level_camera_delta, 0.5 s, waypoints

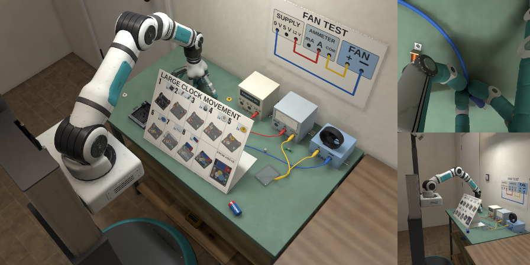R -90 1231 1242, 0 100 0, 38 0 93, 6, tips 0 -8 131, 103 -33 138, 9 9 133, -9 9 133, -100 -32 140. Base. Camera 2051, -5 78 62, 100 6 0

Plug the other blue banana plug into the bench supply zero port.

R500475500500500500494t500500500i500500500m496499498r504499498l503501502 B500500500
